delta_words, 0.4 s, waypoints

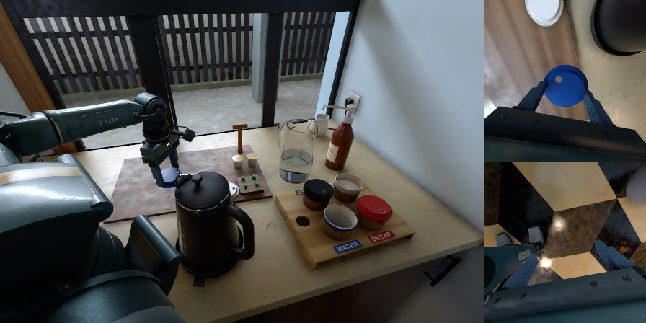R 302 933 -293, 1 100 -1, 73 -1 -68, 110. L -222 435 527, 1 100 1, -28 1 -96, 72. Base. Head 44 37. Camera 1421, 0 60 80, 100 0 0

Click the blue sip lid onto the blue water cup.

R right 0 L right 125 up 35 near 4 cw 28 close 2 B500500500
